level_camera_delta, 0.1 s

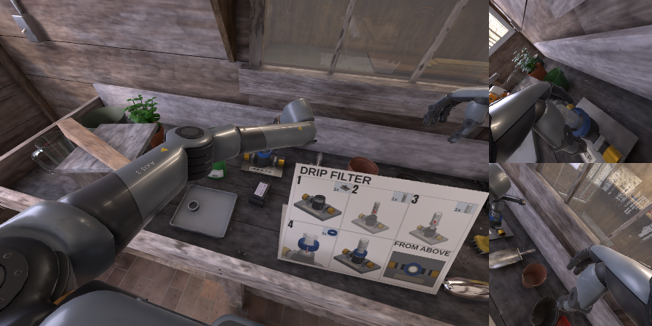R 501 305 404, 0 100 1, -10 -1 100, 55, tips 17 11 124, 27 83 125, 6 83 125, -16 83 121. L 81 522 573, 1 100 -1, 85 -1 -52, 74, tips 17 -1 124, 28 -92 125, 6 -92 125, -17 -92 121. Base. Head 16 47. Camera 629, 0 73 68, 100 0 0

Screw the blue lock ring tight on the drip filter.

R500500500500500500501t500500500i500500500m500500500r500500500 L500512499500500500499t500500500i500500500m500500500r500500500 B500500500
